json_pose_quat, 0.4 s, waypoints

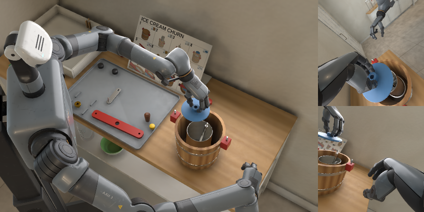R 694 -236 242, 5 49 -87, 68 62 38, 39, tips 17 19 124, 26 75 125, 6 75 124, -13 40 67. L 599 66 319, 0 1 -100, -67 74 1, 21, tips 17 -28 123, 25 -66 125, 6 -65 124, -14 -42 57. Base. Camera 260 -834 1572, 12 59 -79, 97 -23 -2
{"right": {"position": [0.694, -0.236, 0.242], "rotation": [0.072, -0.362, -0.897, -0.242], "gripper": 0.039, "thumb": [0.017, 0.019, 0.124], "index": [0.026, 0.075, 0.125], "middle": [0.006, 0.075, 0.124], "ring": [-0.013, 0.040, 0.067]}, "left": {"position": [0.599, 0.066, 0.319], "rotation": [0.000, 0.359, -0.933, -0.005], "gripper": 0.021, "thumb": [0.017, -0.028, 0.123], "index": [0.025, -0.066, 0.125], "middle": [0.006, -0.065, 0.124], "ring": [-0.014, -0.042, 0.057]}, "base": [0.000, 0.000, 0.000]}

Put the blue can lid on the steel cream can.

{"right": {"position": [0.694, -0.236, 0.243]}, "left": {"position": [0.621, 0.039, 0.287], "rotation": [-0.003, 0.362, -0.932, -0.001], "gripper": 0.006, "thumb": [0.019, -0.046, 0.118], "index": [0.024, -0.056, 0.122], "middle": [0.006, -0.056, 0.121], "ring": [-0.013, -0.042, 0.056]}}
